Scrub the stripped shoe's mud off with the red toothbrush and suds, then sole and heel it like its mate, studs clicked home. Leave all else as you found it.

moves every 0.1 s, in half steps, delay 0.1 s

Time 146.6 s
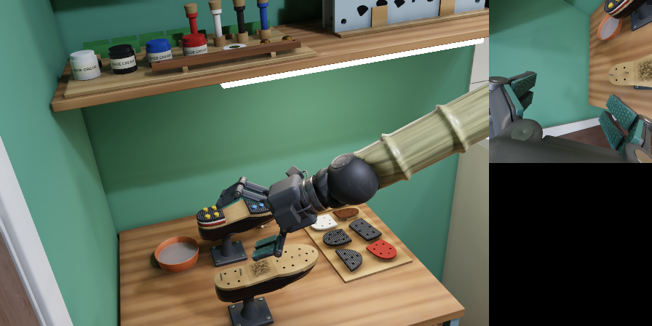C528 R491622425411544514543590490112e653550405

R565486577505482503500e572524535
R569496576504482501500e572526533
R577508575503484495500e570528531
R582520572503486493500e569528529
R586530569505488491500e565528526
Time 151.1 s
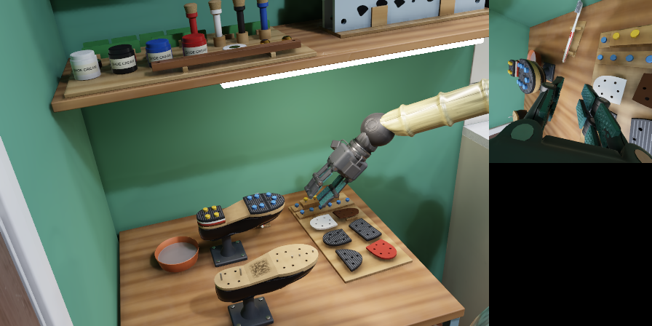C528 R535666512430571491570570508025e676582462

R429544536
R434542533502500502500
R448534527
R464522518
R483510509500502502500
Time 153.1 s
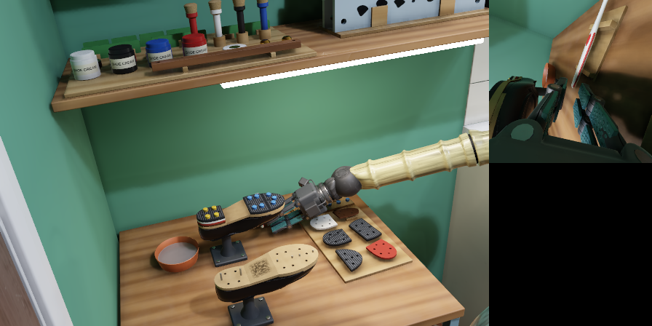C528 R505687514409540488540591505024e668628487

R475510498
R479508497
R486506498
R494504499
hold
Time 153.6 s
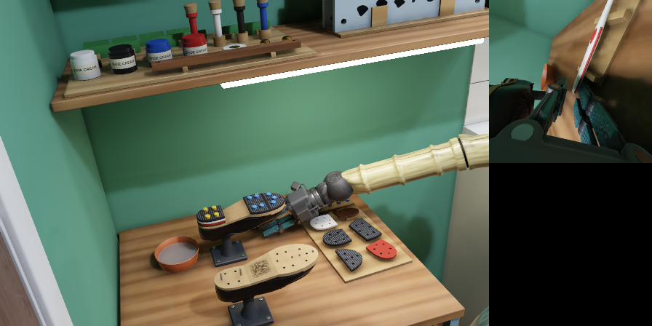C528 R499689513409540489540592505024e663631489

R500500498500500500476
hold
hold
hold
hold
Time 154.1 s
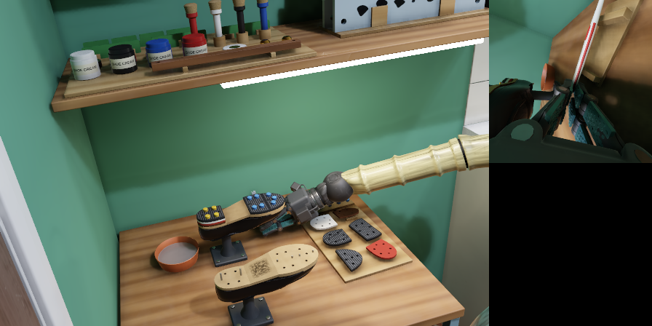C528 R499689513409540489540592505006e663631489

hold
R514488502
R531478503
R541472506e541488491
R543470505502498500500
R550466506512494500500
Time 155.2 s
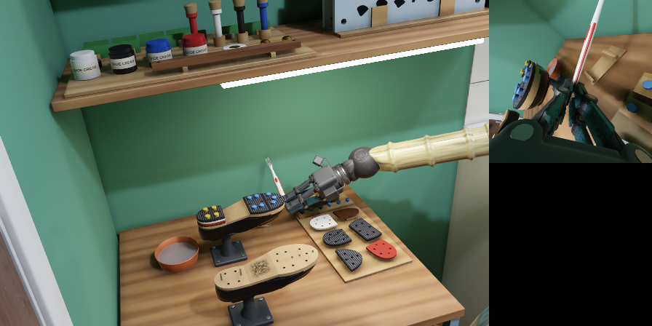C528 R518672517410543489531579552006e681624483

R459460523569470501500
R445470521569470501500
R436480520567470502500
R434482517567468502500e440518516
R431486515569468501500
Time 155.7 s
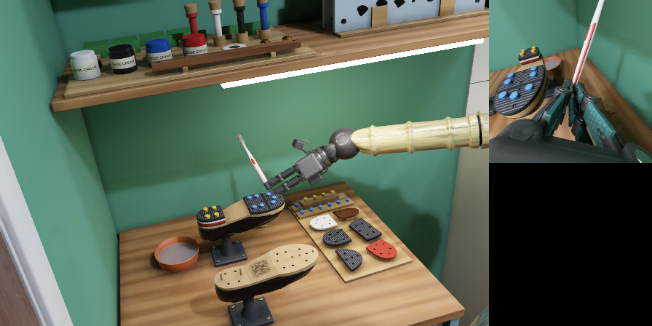C528 R504664523413548492507529595006e667624486

R431490513569470501500
R429490511569468501500
R427492510567468500500
R427494510567468500500
R424494506568468497500
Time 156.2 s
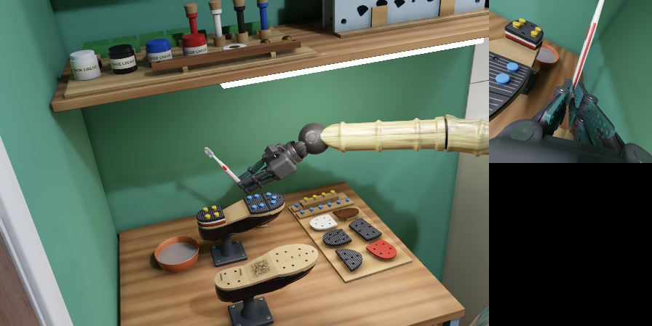C528 R484661526414552497476466591006e648628489

R424494506568468497500e425508498
R422494504568468497500e422512496
R419494503568468495500e420512492
R419494501568468493500e417508489
R417494497566468494500e417504485
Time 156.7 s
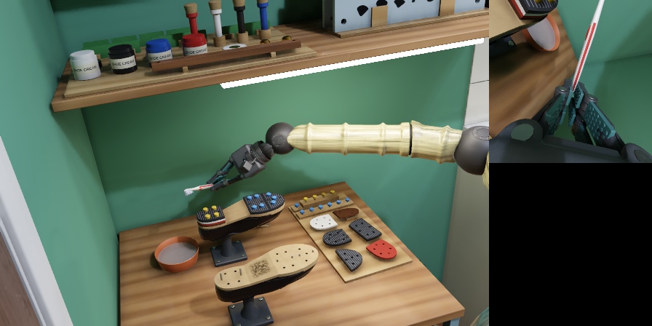C528 R462660527417555505451423541006e625631487

R417496497568468493500
R416496493568468493500
R413492487567468491500
R414490481565468490500
R421490476561470488500e420498466
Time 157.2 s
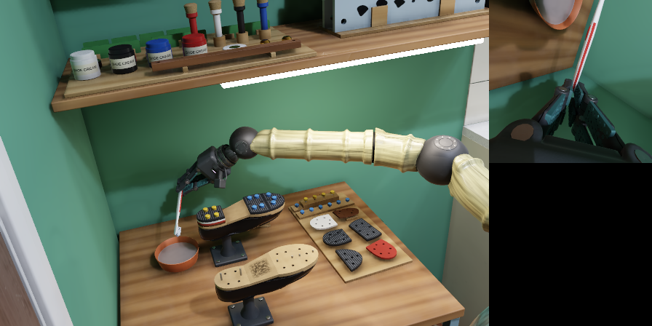C528 R439658525418556514443423472006e601632480

R440490477549478492500
R458490480534484495500
R480492489518492497500
R493498495
hold
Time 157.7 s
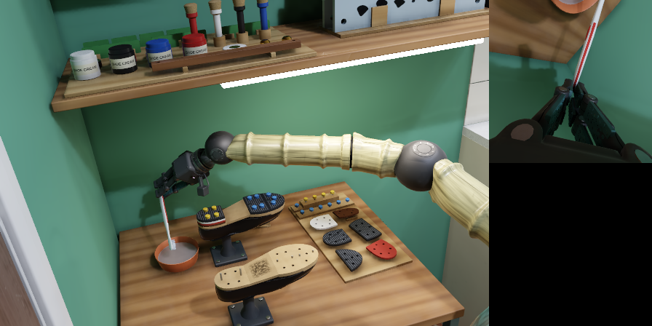C528 R429657521419556519444438445006e591630475

hold
R502522498
R501544496
R500552498
R500544502e501526508
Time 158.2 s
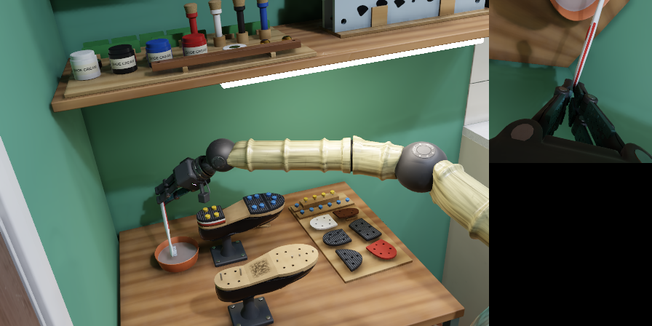C528 R429664520419556519444437445006e592633476

R498526511
R495512521
R493502521
R493496521
R496482513
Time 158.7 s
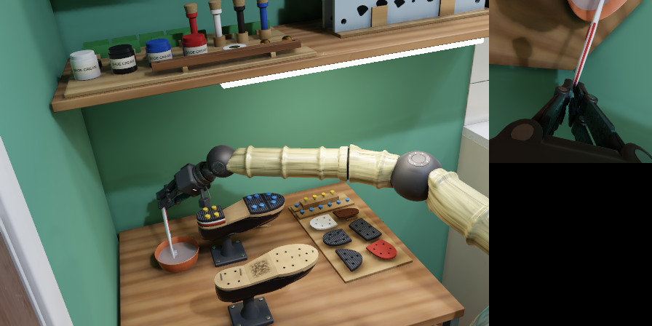C528 R428668525419556519444437445006e589638476

R498466502
R503456495500500500500
R508460489496498503500
R524464470493496505500e541488518
R539462451489492508500
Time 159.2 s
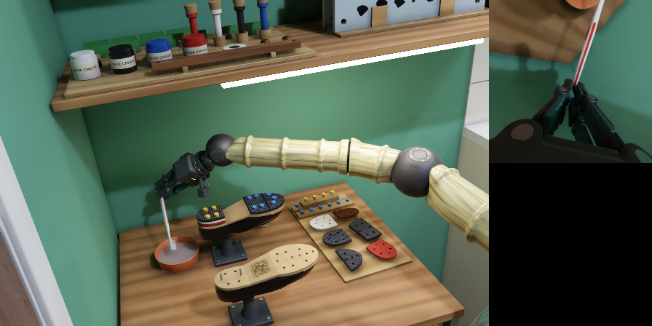C528 R429659524418555517446436446006e590634475

R555458439488490512500
R564456429484488513500
R570456428484486513500
R572458430484486515500e596510531
R577464435484486517500e598524531
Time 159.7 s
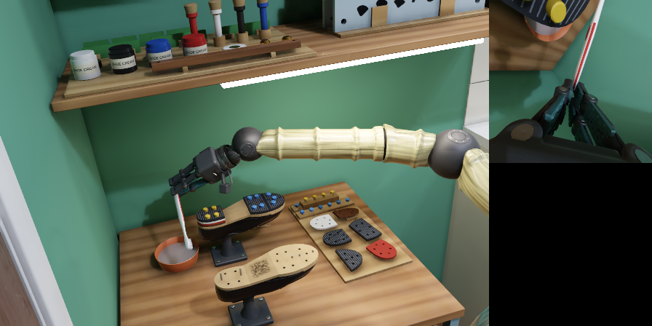C528 R447647504411545502460423451006e618630485

R581466438486486516500e597530527
R588472442486486516500e599542525
R590482443486486516500e601556522
R591494445486486516500e596566519
R586504444488486516500e589572514
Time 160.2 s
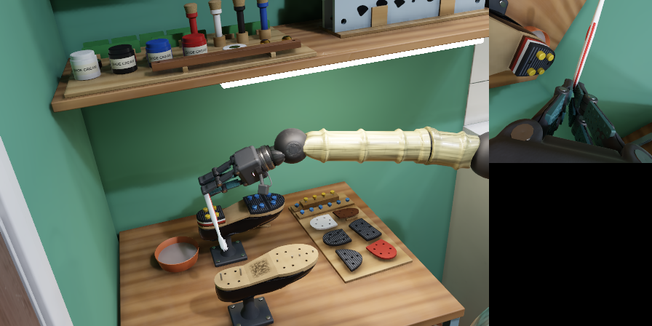C528 R471641489406531487477412457006e645639491

R573508448490488516500e570572509
R554510459494490511500
R528508475497492507500
R507504491498496502500
hold
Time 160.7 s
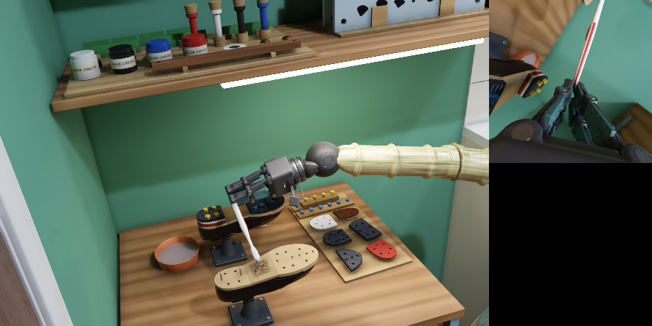C528 R483642480405522479488409460006e658651492

hold
R506502501504498501500
R511508502508494501500
R511516502
R508522499
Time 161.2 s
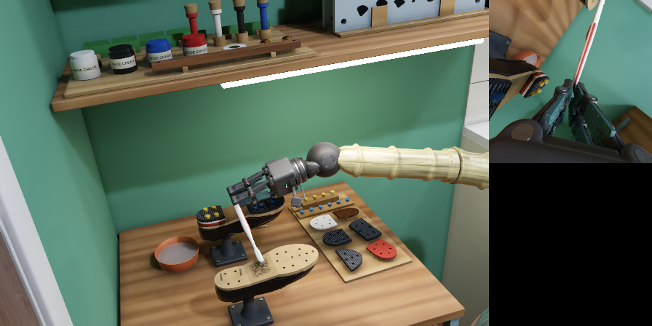C528 R485644481405522477490410458006e658655492

R509518478
R510510458
R510502450
R511502454
R502502489504498499500
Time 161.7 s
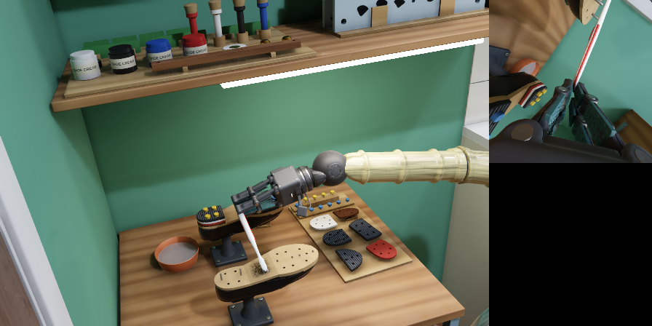C528 R488646472405522477489410458007e662649492

R494502525
R489504546
R489504544
R497500509e494510501
R506500473e508488499
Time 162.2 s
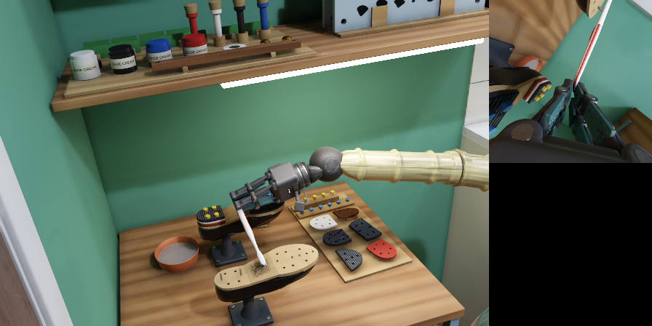C528 R486646479405522476489410458007e660655492

R511500454
R509502456
R502504489
R494502525
R489502546
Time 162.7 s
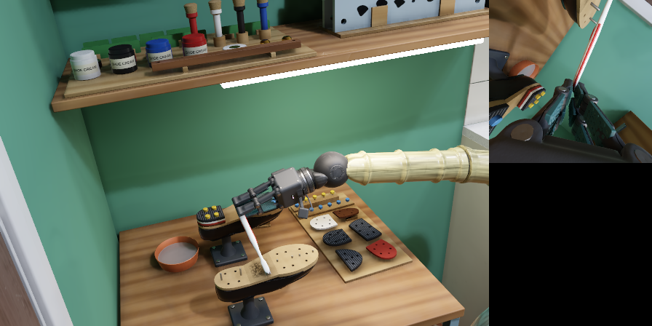C528 R487646474405522477489410458007e661652492

R488502542
R497502509
R506500473
R511500454
R509502456
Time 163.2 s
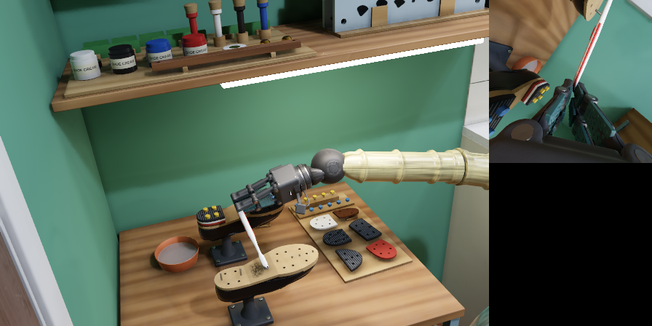C528 R487646474405522478490410458007e662651492

R502504489
R494502525
R489502546e483546505
R487500547
R487486532
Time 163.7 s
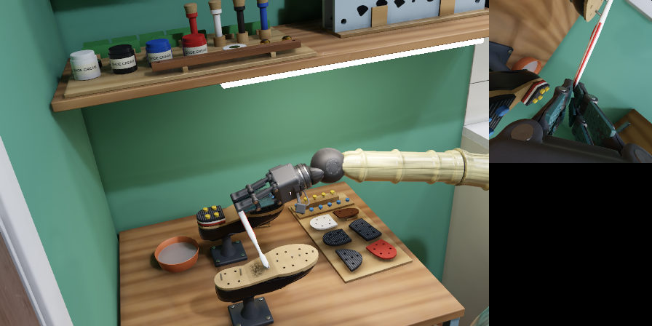C528 R486646479405522476489410458007e659656492

R486472514
R476476500
R467488493
R472498490
R487500494
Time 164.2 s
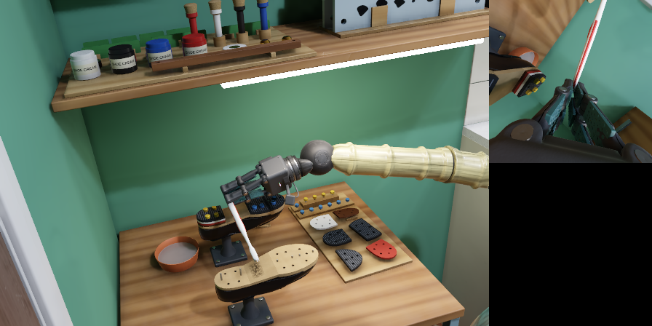C528 R480642480405522477490411456006e654653493

R497498496
hold
hold
hold
R502510498500504502500
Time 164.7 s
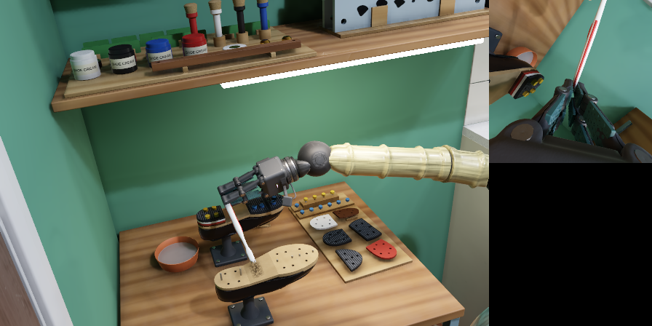C528 R479642480405522477490411456006e653652493

R503520495501508504500
R505526495
R508524497
R509518480
R512508458e510476496
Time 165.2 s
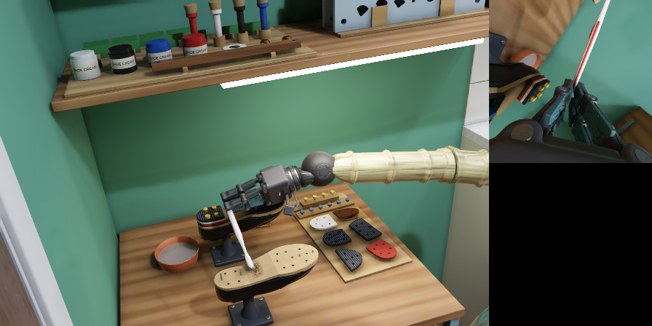C528 R481647478404520481490410458007e656649492

R512502447e511458494
R511500456e511458494
R502500489e500498500
R492502528e493546507
R487504549e485562508
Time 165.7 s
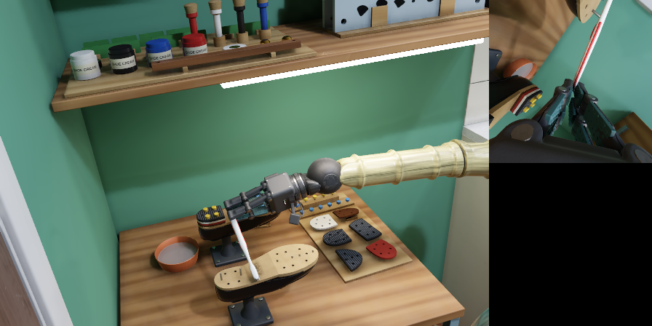C528 R482647473404521480489410458007e658645492

R489502544e489550506
R497500507e496508501
R506500473e510470496
R513500453e513452494
R511500456e513454494
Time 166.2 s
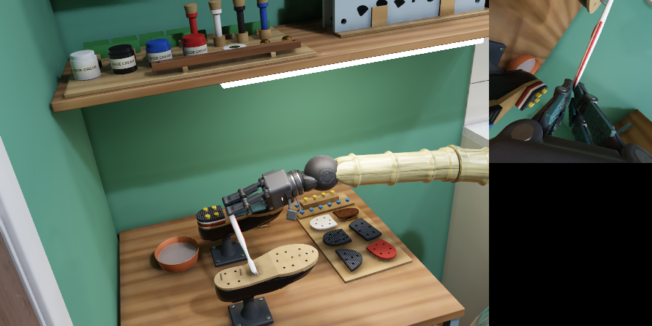C528 R482647473404520481490410458007e658645492

R502502489e502496500
R492504526e489542506
R487504547e487560508
R489500544
R497498509
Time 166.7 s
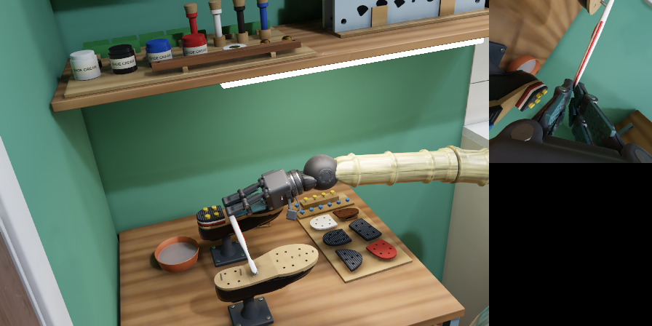C528 R481647477404521480489410458007e657649492

R508500472
R513500453
R511502456
R500502490
R492502528
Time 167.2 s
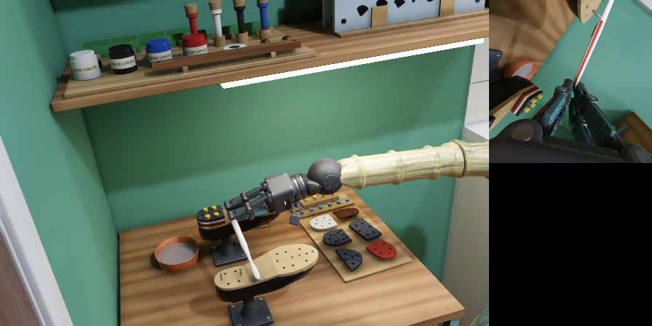C528 R483647470404520481490410457007e659642491

R489504548
R487498547
R486480528
R484466515e484500501
R476464516
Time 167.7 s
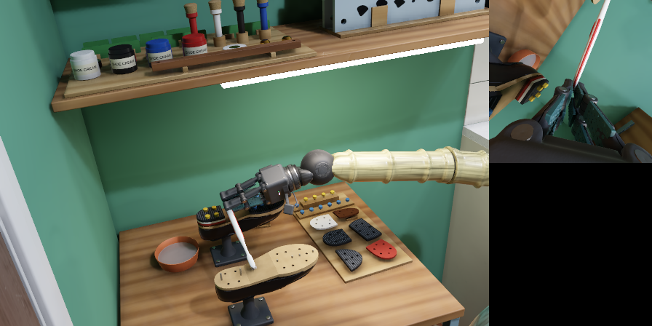C528 R479644479404521480490411456006e654651492

R465468522
R465478520
R474488516
R487494508
R496498503
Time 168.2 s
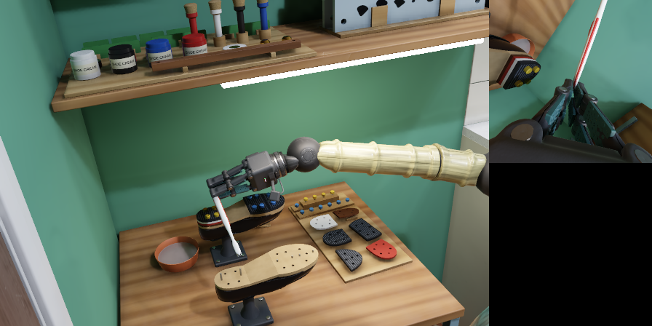C528 R472638484404521480490411456006e646651492

hold
hold
R512506510483502495500
R527512518464506488500
R546508523448508480500
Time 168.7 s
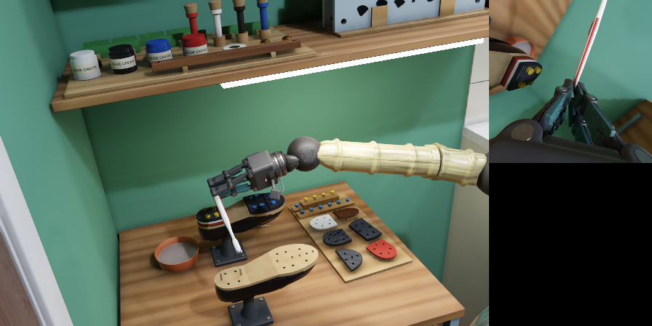C528 R473639485404522480486407465006e647651492

R556500521437510476500
R562498521433512474500e554476495
R563502516433514474500e554474494
R563506516435516474500e555470491
R563508514435518474500
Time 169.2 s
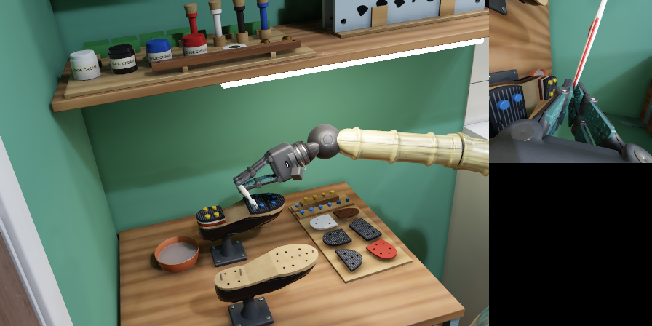C528 R491641492408530475463412531006e663643491

R561510513433520474500
R561514515433520474500
R561516515435522474500
R561520515435524474500
R559522515435524476500
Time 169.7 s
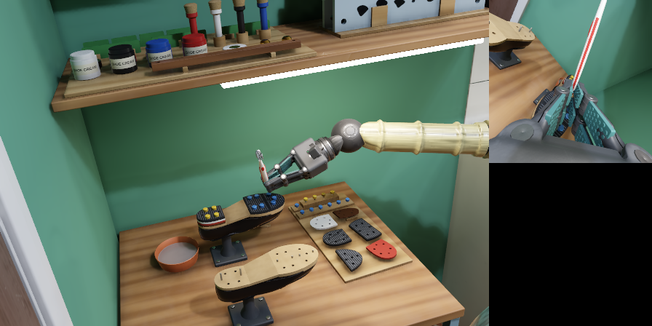C528 R509645496410536473460460582006e678633487

R555526516435526476500
R551534518435526476500
R548536519438528477500e536488486
R542542522438530477500e530488487
R534548523436530478500e520484489
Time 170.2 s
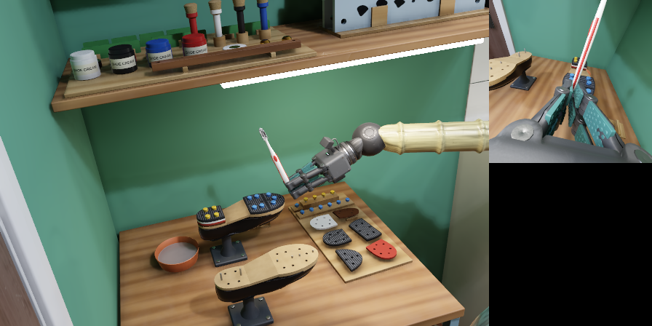C528 R523654501411538474482523596006e690628482

R522552523436530480500e509484493
R508554525438532481500e497484496
R496556525438532481500e484484501
R483556523438534481500e470486505
R473552522439536483500e462482506
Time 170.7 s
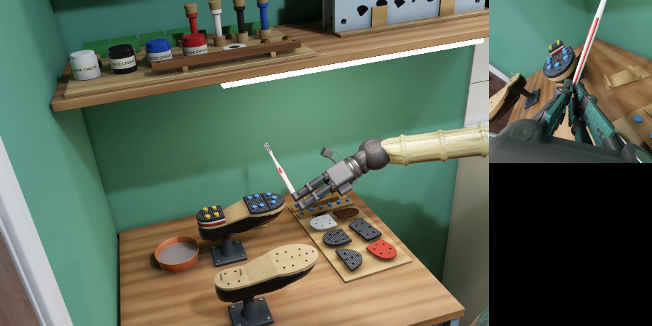C528 R525668507411539477513571569006e689626481

R467548521439536485500e457486509
R462542518441534485500e453486509
R462540518445532486500e451486508
R468530513456528491500
R477518508469520495500
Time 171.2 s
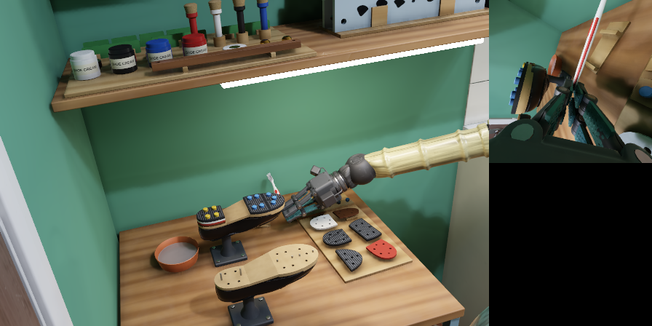C528 R514681513410540484539592510006e675622484

R490508504486510498500
hold
R500500500500500500500
hold
R496500499
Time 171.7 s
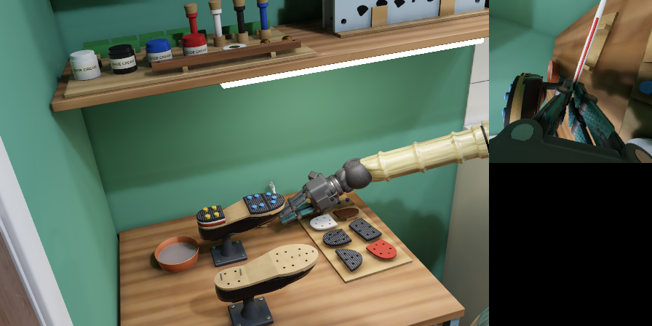C528 R513682514410540485540592502006e674622484

R483508497500500500500
R467518493498500498500
R454522491
R454520489
R464516491
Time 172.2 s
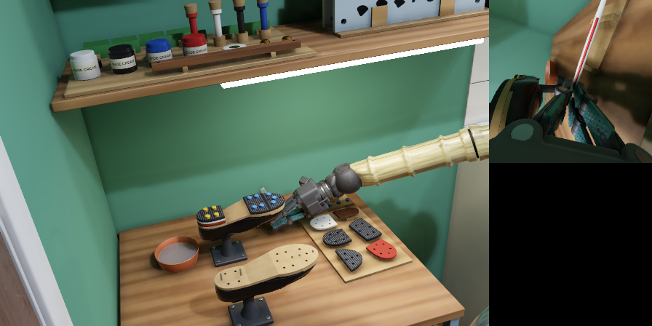C528 R504686512410541484541591501006e665624486

R475516494
R485512496
R493510497500500502518
R500506498502500502500
R500504500506500501500
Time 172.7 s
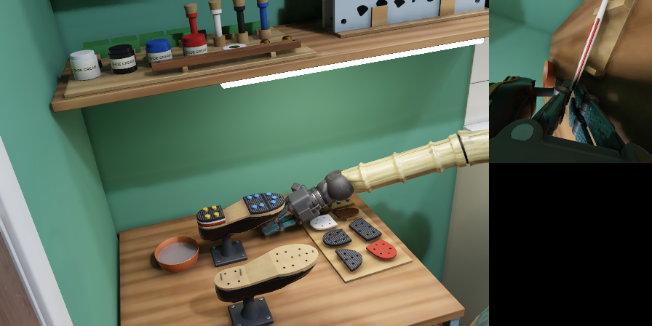C528 R501689511410540485540592501024e662627488

R500500500508500501500
R500502498508500499500
hold
hold
hold
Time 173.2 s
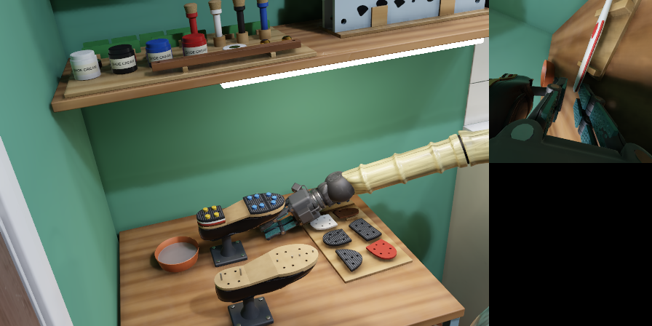C528 R501690511410541487540591506024e662626487

hold
R516492501
R533484505
R544478507
R546478507
